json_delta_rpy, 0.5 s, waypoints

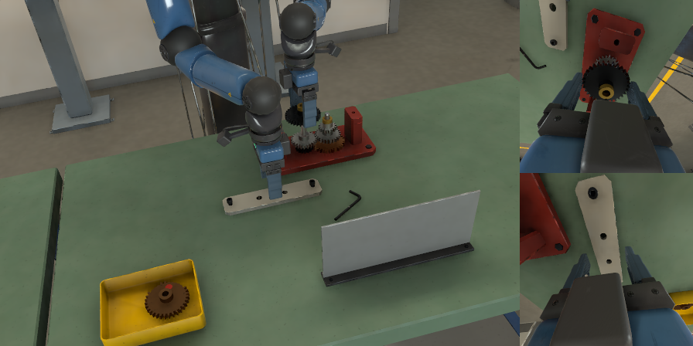R 464 -173 47, 0 0 -100, 95 -30 0, 66. L 369 -22 124, 0 0 -100, -97 24 0, 84. Base. Camera 1275 -585 807, -70 34 -63, 50 86 -10

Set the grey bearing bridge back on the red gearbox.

{"right": {"position": {"x": -1.0, "y": -1.7, "z": -14.0}, "rotation": {"roll": 0.3, "pitch": -0.2, "yaw": 0.0}}, "left": {"position": {"x": 0.0, "y": 0.0, "z": -6.0}, "rotation": {"roll": 0.0, "pitch": -0.1, "yaw": -0.3}, "grip": 0.78}, "base": {"forward": 0.0, "left": -0.1, "turn_left": 0.0}}
